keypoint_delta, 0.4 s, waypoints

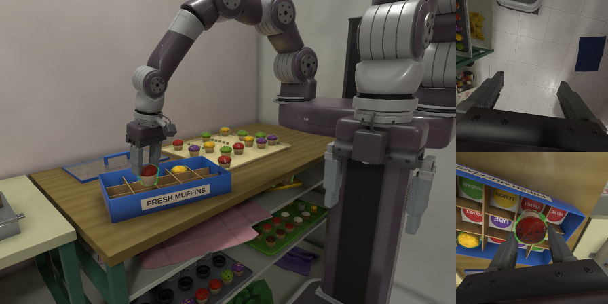R -223 241 696, -17 98 11, -50 1 -86, 51. L 192 186 346, 0 100 0, 72 0 -69, 94. Base. Camera 358, 0 28 96, 100 2 0

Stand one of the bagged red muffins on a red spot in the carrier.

R498504493497500494503500502 L500500501 B500500500
